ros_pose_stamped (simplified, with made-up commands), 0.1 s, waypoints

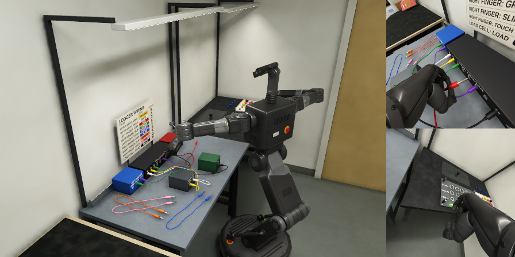R 399 -387 1000, 0 0 -100, 100 8 0, 16, tips 17 25 106, 17 69 107, 6 44 74, -10 40 66, -22 39 60. L 419 453 923, 33 0 -95, 34 -93 12, 0, tips 18 -36 105, 18 -58 107, 7 -45 63, -10 -43 56, -22 -42 51. Base. Camera -1087 1389 1947, 72 -54 -43, -60 -80 -1
right_pose: {position: {x: 0.3991, y: -0.3866, z: 0.9996}, orientation: {x: 0.677, y: 0.736, z: 0.001, w: 0.001}}
right_gripper: {position: 0.0163}
right_thumb: {thumb_x: 0.0169, thumb_y: 0.0250, thumb_z: 0.1064}
right_index: {index_x: 0.0170, index_y: 0.0688, index_z: 0.1075}
right_middle: {middle_x: 0.0062, middle_y: 0.0437, middle_z: 0.0743}
right_ring: {ring_x: -0.0101, ring_y: 0.0404, ring_z: 0.0660}
right_little: {little_x: -0.0216, little_y: 0.0391, little_z: 0.0595}
left_pose: {position: {x: 0.4194, y: 0.4526, z: 0.9226}, orientation: {x: 0.970, y: 0.179, z: 0.162, w: 0.030}}
left_gripper: {position: 0.0002}
left_thumb: {thumb_x: 0.0182, thumb_y: -0.0363, thumb_z: 0.1054}
left_index: {index_x: 0.0184, index_y: -0.0579, index_z: 0.1075}
left_middle: {middle_x: 0.0065, middle_y: -0.0452, middle_z: 0.0630}
left_ring: {ring_x: -0.0100, ring_y: -0.0432, ring_z: 0.0558}
left_little: {little_x: -0.0220, little_y: -0.0423, little_z: 0.0508}
base: {forward: 0.0000, left: 0.0000, turn_left: 0.000}

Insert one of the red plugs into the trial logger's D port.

right_pose: {position: {x: 0.3995, y: -0.3869, z: 0.9995}, orientation: {x: 0.676, y: 0.737, z: 0.001, w: -0.001}}
right_gripper: {position: 0.0166}
right_thumb: {thumb_x: 0.0168, thumb_y: 0.0245, thumb_z: 0.1063}
right_index: {index_x: 0.0168, index_y: 0.0687, index_z: 0.1072}
right_middle: {middle_x: 0.0059, middle_y: 0.0438, middle_z: 0.0749}
right_ring: {ring_x: -0.0102, ring_y: 0.0404, ring_z: 0.0663}
right_little: {little_x: -0.0212, little_y: 0.0391, little_z: 0.0598}
left_pose: {position: {x: 0.3987, y: 0.5078, z: 0.8912}, orientation: {x: 0.963, y: 0.215, z: 0.164, w: 0.023}}
left_gripper: {position: 0.0000}
left_thumb: {thumb_x: 0.0212, thumb_y: -0.0583, thumb_z: 0.0911}
left_index: {index_x: 0.0234, index_y: -0.0360, index_z: 0.0921}
left_middle: {middle_x: 0.0065, middle_y: -0.0445, middle_z: 0.0626}
left_ring: {ring_x: -0.0101, ring_y: -0.0435, ring_z: 0.0557}
left_little: {little_x: -0.0216, little_y: -0.0424, little_z: 0.0507}
base: {forward: -0.0001, left: -0.0001, turn_left: 0.000}
